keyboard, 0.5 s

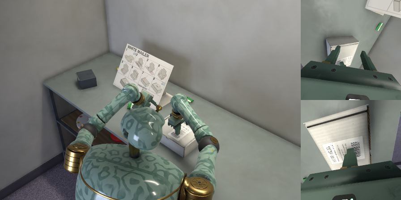R 140 1149 1254, 1 100 2, -70 2 -72, 0. L 5 1079 1351, 54 80 27, 57 -58 58, 63. Base. Camera 2053, 0 60 80, 100 1 0

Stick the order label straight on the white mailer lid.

R> a20 r3 s22 L> a25 r4 w50 k6 e2 j2 z7
